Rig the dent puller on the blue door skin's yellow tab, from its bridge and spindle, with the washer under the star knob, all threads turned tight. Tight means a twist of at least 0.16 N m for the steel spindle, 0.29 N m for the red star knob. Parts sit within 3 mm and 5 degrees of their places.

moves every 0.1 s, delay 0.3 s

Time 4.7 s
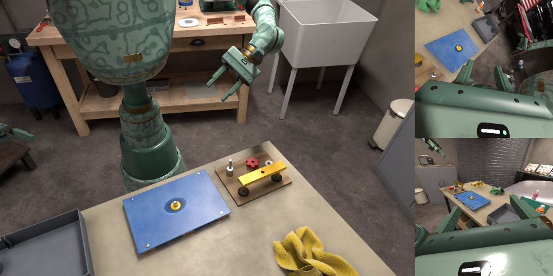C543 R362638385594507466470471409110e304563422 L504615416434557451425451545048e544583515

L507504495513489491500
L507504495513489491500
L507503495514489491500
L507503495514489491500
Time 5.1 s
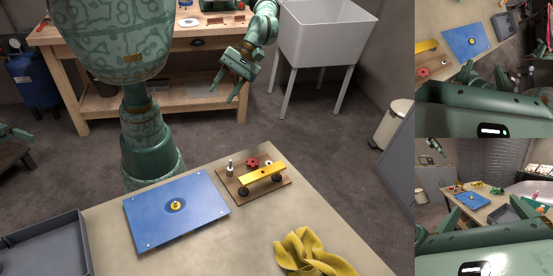C543 R362638385594507466470471409110e304563422 L507616413449573454414454522048e546580510

L507503495514489491500
L506503495513489491500
L507503495513489491500
L508503495513490491500
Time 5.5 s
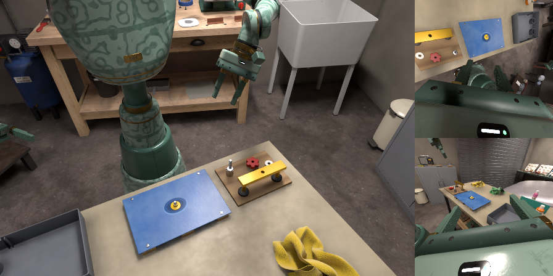C543 R362638385594507466470471409110e304563422 L510618411468588465407464496048e547577501

L508503494513490491500
L508503494514489491500
L507503494514489491500
L507503494513490491500
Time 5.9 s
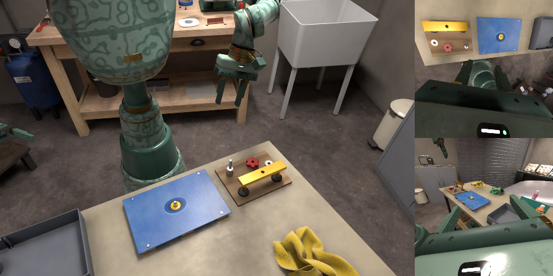C543 R362638385594507466470471409110e304563422 L514620409484596479405479475048e546574490

L507503495511491492500
L507502496509492493500
L505501497506495495500e496489484
L502499498503497498500
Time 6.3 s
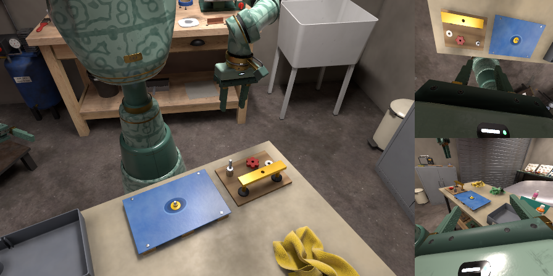C543 R362638385594507466470471409110e304563422 L516621406496600494408494461048e543570478

L501499500501499499500
hold
hold
L500500500
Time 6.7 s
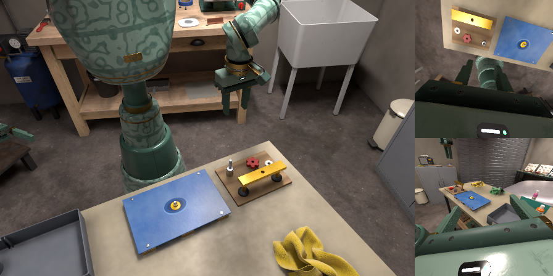C543 R362638385594507466470471409110e304563422 L517621405500600500411500455048e542567473

R500502500e499503500 L500503500e501501500
R500507501e499508501 L500508500e502503499
R500513501e499514501 L500513500e503508499
R500519500e500519500 L500518500e503513499
R500523500e501523500 L500523501e503517499
